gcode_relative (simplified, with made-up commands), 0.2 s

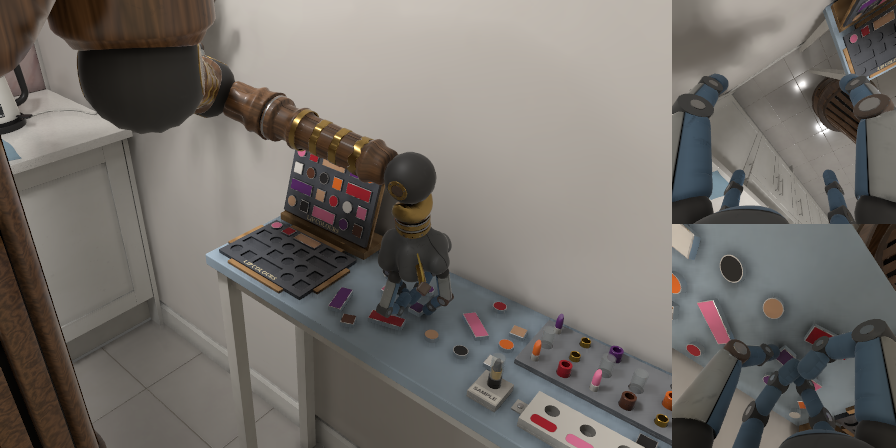R 477 -436 24, 18 -6 -98, 28 96 0, 25, tips 0 -22 179, 34 0 132, 0 22 179, 17 0 149. L 642 258 329, 0 0 -100, 0 -100 0, 195, tips 0 110 179, 110 0 179, 0 -110 179, -110 0 179. Base. Camera -353 -693 709, 76 39 -52, 46 -89 0

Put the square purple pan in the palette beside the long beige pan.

T1 G91 G1 X0.0 Y0.0 Z0.0 A0.0 B0.0 C0.0 S14.9
T1 M100 (thumb) 0.0 6.3 -0.8
T1 M100 (middle) 0.0 -5.2 -1.8
